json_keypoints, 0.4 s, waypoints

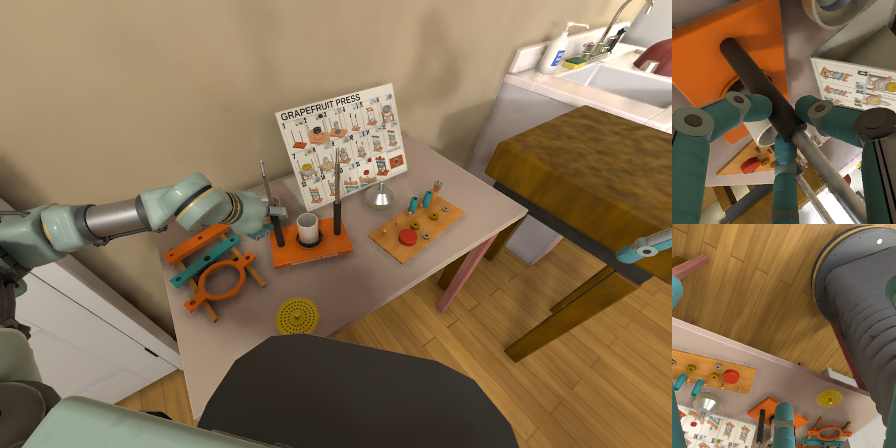R 333 -370 340, 0 0 -100, -64 77 0, 142, tips 0 -82 147, 71 41 147, -71 41 147. L 516 259 130, 62 -18 -76, 60 73 32, 23, tips 0 18 147, 17 -9 146, -20 -10 147. Base. Camera 103 16 600, 67 14 -73, 20 -98 0
{"right": {"points": [333.2, -369.9, 460.0, 385.1, -432.0, 340.0, 281.0, -307.8, 340.0], "thumb": [0.0, -81.8, 146.7], "index": [70.7, 40.8, 146.7], "middle": [-70.7, 40.8, 146.7]}, "left": {"points": [441.1, 280.9, 221.9, 528.5, 275.2, 137.2, 502.5, 243.6, 123.5], "thumb": [0.0, 18.0, 146.8], "index": [16.5, -9.2, 145.8], "middle": [-19.8, -9.7, 147.2]}, "base": [0.0, 0.0, 0.000]}

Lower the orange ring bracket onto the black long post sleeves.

{"left": {"points": [440.8, 281.1, 222.3, 544.1, 294.4, 146.0, 486.9, 224.6, 115.8], "thumb": [0.0, 47.2, 146.9], "index": [42.4, -24.6, 146.9], "middle": [-42.5, -24.1, 146.8]}, "base": [0.0, 0.1, 0.000]}
